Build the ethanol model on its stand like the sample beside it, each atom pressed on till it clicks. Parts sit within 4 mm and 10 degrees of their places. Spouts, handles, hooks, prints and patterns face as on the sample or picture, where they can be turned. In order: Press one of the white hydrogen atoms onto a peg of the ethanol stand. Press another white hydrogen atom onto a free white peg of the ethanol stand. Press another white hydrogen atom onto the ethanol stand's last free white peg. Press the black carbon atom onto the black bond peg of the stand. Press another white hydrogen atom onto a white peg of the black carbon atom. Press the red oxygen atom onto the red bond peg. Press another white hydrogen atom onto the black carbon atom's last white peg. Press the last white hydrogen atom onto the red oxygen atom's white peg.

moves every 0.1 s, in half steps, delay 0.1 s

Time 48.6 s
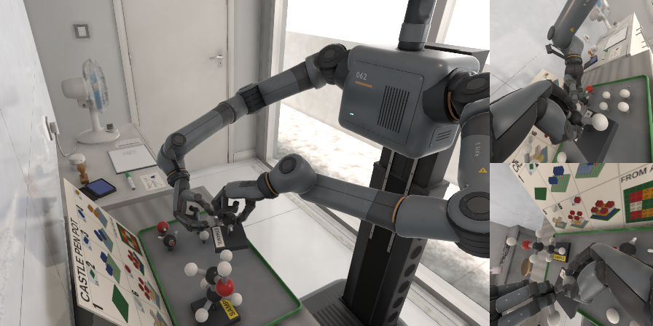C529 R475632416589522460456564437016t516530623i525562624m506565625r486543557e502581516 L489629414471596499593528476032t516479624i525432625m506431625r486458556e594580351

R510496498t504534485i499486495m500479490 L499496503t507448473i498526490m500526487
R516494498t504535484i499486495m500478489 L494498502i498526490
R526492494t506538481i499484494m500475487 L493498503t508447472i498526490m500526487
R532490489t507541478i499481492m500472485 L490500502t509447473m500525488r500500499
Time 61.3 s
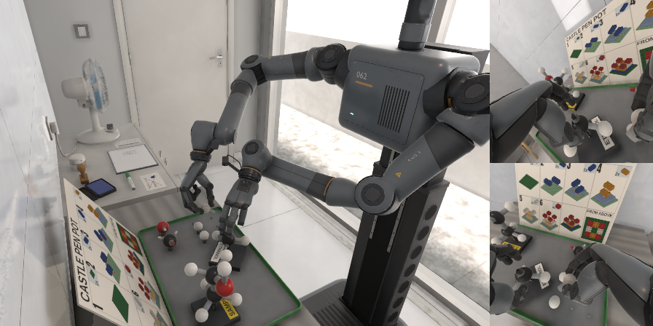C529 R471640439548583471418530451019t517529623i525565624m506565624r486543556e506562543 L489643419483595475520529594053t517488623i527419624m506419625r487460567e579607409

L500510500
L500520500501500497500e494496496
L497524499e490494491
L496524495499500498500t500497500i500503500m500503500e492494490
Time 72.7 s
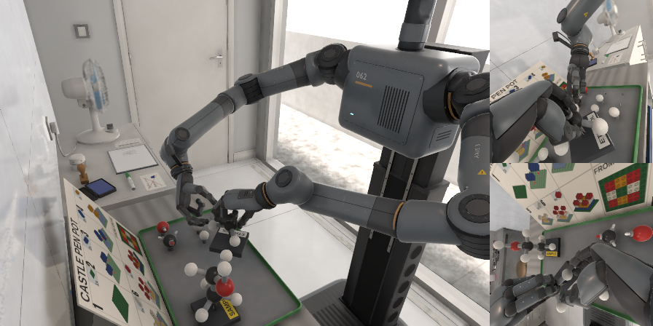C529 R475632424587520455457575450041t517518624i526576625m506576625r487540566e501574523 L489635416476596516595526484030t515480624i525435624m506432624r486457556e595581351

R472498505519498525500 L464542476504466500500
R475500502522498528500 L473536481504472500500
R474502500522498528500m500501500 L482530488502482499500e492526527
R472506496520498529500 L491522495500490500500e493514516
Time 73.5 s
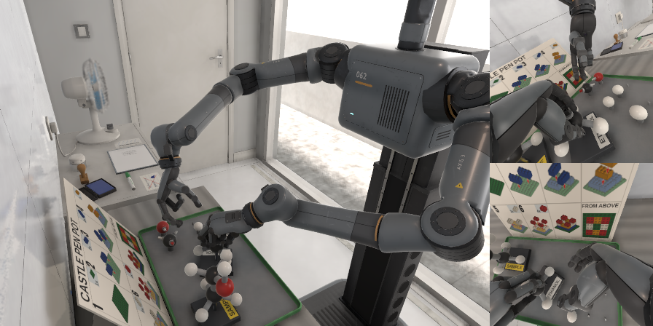C529 R460636425570565471429564470060t516508624i527585625m506585625r487540567e497564519 L480649410473596513596525511032t516481624i525434624m506433624r486457556e593594362

R458516493522500528500 Lt500501500i500499500m500498500
R456520492522500528500 Lt500502500i500499500m500498500
R452524494522500528500 Lt500505499i501495500m500495500r500501502
R457526494521500524500 L502502499t500507499i501487500m500489500r500501505
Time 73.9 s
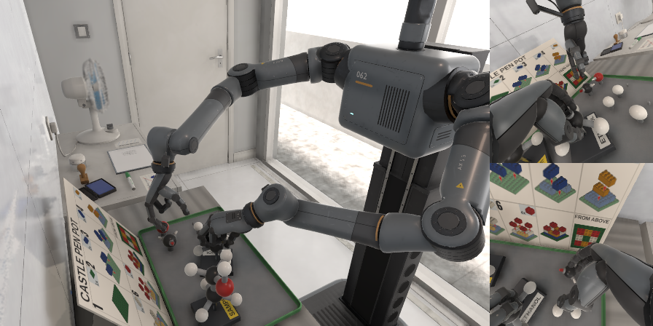C529 R450641423555582483417552479060t516508624i527585625m506585625r487540567e495563511 L480649410473596512596525511037t516483624i525431624m506429624r486457556e593594362

R463526493517500521500 Li501484500m500489500r500501505
R474524495512500514500 Lt501502500i501491500m500494500r500501505
R486522497508500510500 Li500498500m500498500r500501505
R496516500 Lt501499500r500501505
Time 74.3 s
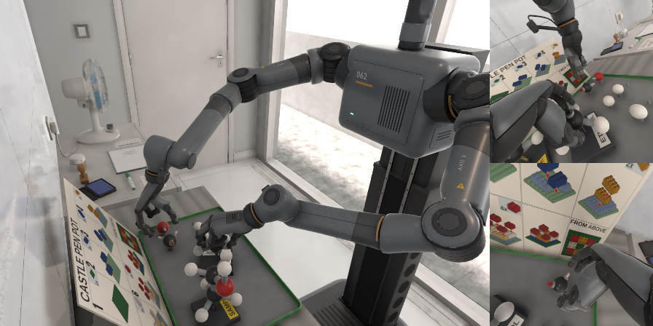C529 R443646422545589492411543484060t517508624i527585625m506585625r487540567e496565501 L480649410473596512596525511055t516489623i527417625m506419624r487458561e593594362

R500510500 Lt500499500
R500506500501500502500 Lt500499500
hold
R502500499
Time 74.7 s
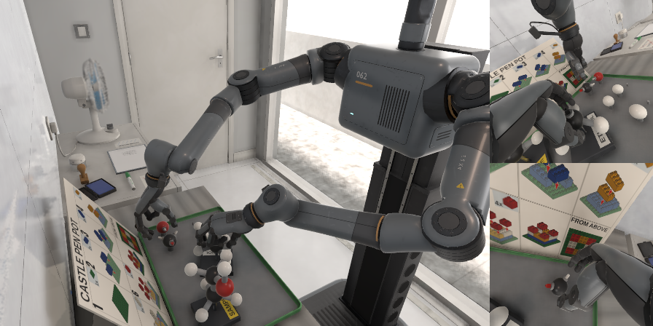C529 R442649422542591494410541485060t517508624i527585625m506585625r487540567e496566499 L480649410473596512596525511053t517488623i527419625m506419624r487459566e593594362

hold
hold
R506512498499498498500e500498496 L504484498
R513522495 L510468494498500501500t500497500i500503500m500503500
R516528496 L524452484494498500500t500495500i500505500m500505500
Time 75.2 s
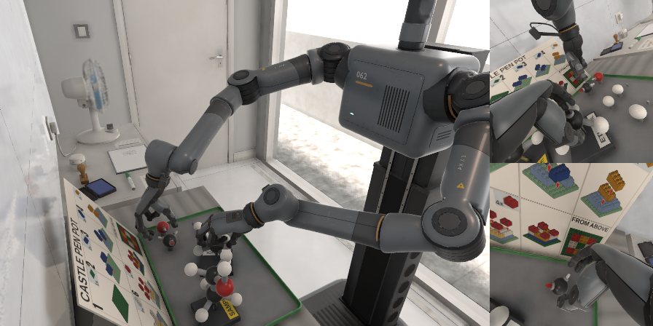C529 R442650422543590494410541484060t517508624i527585625m506585625r487540567e496566499 L481648410473596512596525511053t517488623i527419625m506419624r487459566e593593361

R516530498t500503500i500498500m500497500 L537442479489496500500
R515530500t500508500i499493500m500491500 L551432471487498499500t500496500i500505500m500505500
R513524499t500512500i499489500m500488500 L557430466487504499500t500496500i500505500m500505500e538448450
R508514499t500511500i499489500m500488500 L554436467488510498500i500505500m500505500e538440450
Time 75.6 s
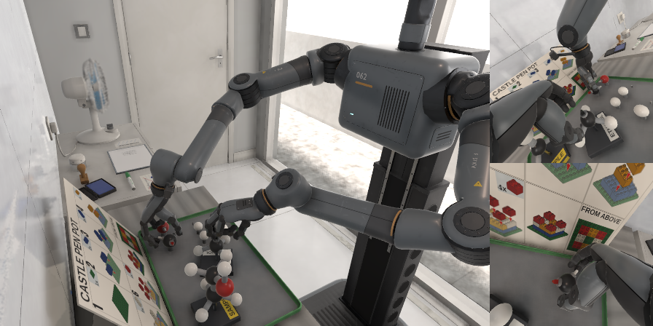C529 R445656421543590494410542484058t517510624i527584625m506584625r487540567e497569498 L486638406473596507596526511044t517484623i526423625m506423624r487459566e598588354

Rt500510500i499489500m500494500 L547444472492514497500t500496500i500505500m500505500
Rt500504500i499494500m500494500 L535458479498512496500t500496500i500505500m500505500
Rt501506498i500496499m500495498 L521470487501510497500t500496500i500505500m500505500
Rt503526492i499488496m500486494r500500497 L509484494t500496500i500505500m500505500
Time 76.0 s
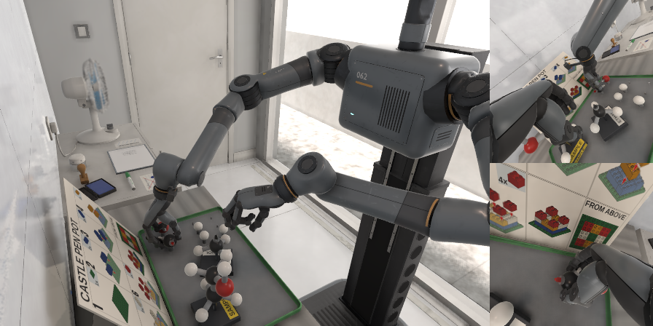C529 R447658421543590494410542484035t516520624i526571625m506572625r487540567e497570498 L498624399474597502597526502033t517479623i526430625m506430624r487459566e607576345

Rt504535488i499483495m500483493 L504494498499502498500t500496500i500505500m500505500
Rt504535488r500500497 Lt500496500i500505500m500505500
Rt504536487i499482495m500481493r500500497 Lt500496500i500505500m500505500
Rr500500497 Lt500496500i500505500m500505500
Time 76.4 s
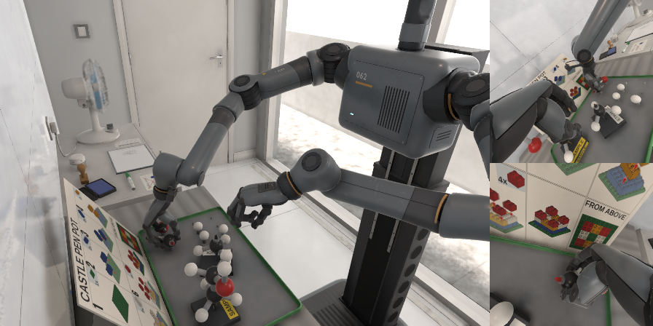C529 R447659421543590494410542484031t517522623i526570624m506570624r487540564e497570498 L500622399475597503597525499022t517475623i525436625m506437625r487459566e608574344

Rt503533488i499483495m500482493r500500497 Lt500496500i500505500m500505500
Rt503531490i499484496m500483494r500500497 Lt500496500i499505500m500505500
R500498500t502527492i499486497m500485495 Lt500496500i499505500m500505500
R500486500t502525493i499487497m500486496r500501497 Lt500495500i499506500m500505500
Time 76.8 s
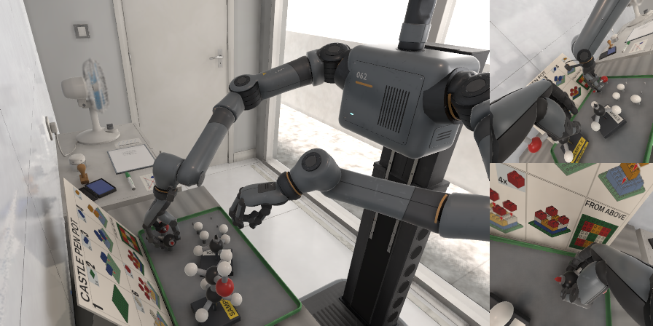C529 R447658421543590494410542484031t517522623i526570624m506571624r487540560e497570498 L500622399475597503597525499012t517470624i524442625m506443625r487459566e608574344

R500474500t502522494i499488497m500487496 L500500500t500495500i500505500m500505500
R500462500500496500500t502520495i499489497m500488496 Lt500495500
R500458500500494500500t502518496i499490498r500501499 Lt500495500
R501466502500488500500 Lt500495500
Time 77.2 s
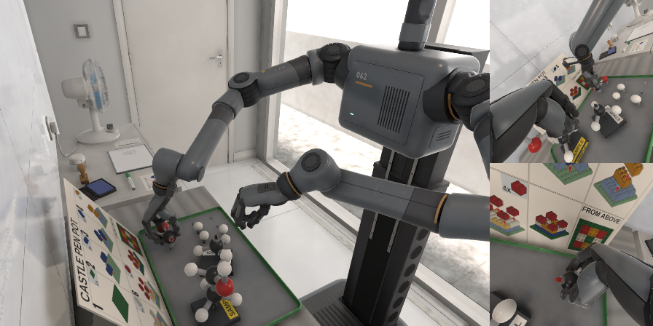C529 R447655421543590494410541484032t516522623i526570625m506571625r487541558e496568500 L499622399475597503597525499002t517465624i524447625m506448625r487459566e608574344

R502480504502484499500t502522494i499490497m500488496r500501499 Lt500495500
R503490501501486497500t503524494i499489497m500487496 Lt500496499i500503499m500502499
R503494501499492498500t503525493 Lt502480492i499511495m500509495r500500498
R503494501500494500500t503527492i499487497m500486495 Lt503474487i499515493m500513492r500500497
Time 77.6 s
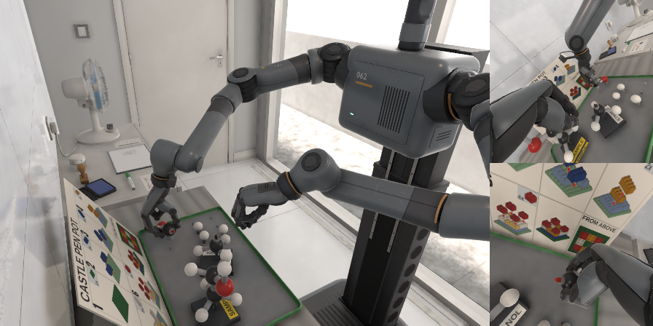C529 R447649422543590499413542475032t516521623i526570624m506570625r486542557e496565502 L499622399475597503597525499000t517460624i524448625m506449625r487459566e608574344

R501494502t503528492 Lt502482493i499510496m500507496
R500496500500498500500 Lt501492497i500505498m500502499r500500497
R500498500t503527492 Lt500501500i500501500m500498501r500500497
hold
